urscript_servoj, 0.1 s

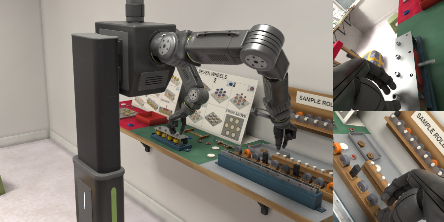R joints -19 101 -21 119 42 -17 48, 401 -380 151, 0 0 -100, 96 29 0, 16, tips 12 25 104, 20 54 105, 5 54 106, -8 33 55, -18 33 50. L joints 90 9 -137 101 100 -76 -154, 346 130 74, 0 0 -100, 51 -86 0, 17, tips 13 -24 104, 20 -54 105, 6 -54 105, -9 -35 48, -18 -34 44. Torso joints 826. Base. Camera -706 -1219 640, 57 78 -27, 81 -59 1
servoj([-0.3376, 1.7616, -0.3666, 2.0773, 0.7338, -0.2944, 0.8378]) # right
rq_move(203) # right
set_thumb([0.012, 0.025, 0.104]) # right
set_index([0.020, 0.054, 0.105]) # right
set_middle([0.005, 0.054, 0.106]) # right
set_ring([-0.008, 0.033, 0.055]) # right
set_little([-0.018, 0.033, 0.050]) # right
servoj([1.5742, 0.1636, -2.3964, 1.7634, 1.7519, -1.3233, -2.6920]) # left
rq_move(202) # left
set_thumb([0.013, -0.024, 0.104]) # left
set_index([0.020, -0.054, 0.105]) # left
set_middle([0.006, -0.054, 0.105]) # left
set_ring([-0.009, -0.035, 0.048]) # left
set_little([-0.018, -0.034, 0.044]) # left
set_torso([0.826])
set_base([0.000, 0.000, 0.0000])

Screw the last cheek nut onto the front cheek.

servoj([-0.3305, 1.7675, -0.3729, 2.0805, 0.7334, -0.2930, 0.8428]) # right
servoj([1.5456, 0.3208, -2.3214, 1.6764, 2.0117, -1.2478, -2.4295]) # left
rq_move(197) # left
set_index([0.020, -0.055, 0.105]) # left
set_middle([0.006, -0.055, 0.105]) # left
set_ring([-0.009, -0.034, 0.053]) # left
set_little([-0.018, -0.033, 0.046]) # left
set_torso([0.824])
set_base([0.000, 0.000, 0.0001])
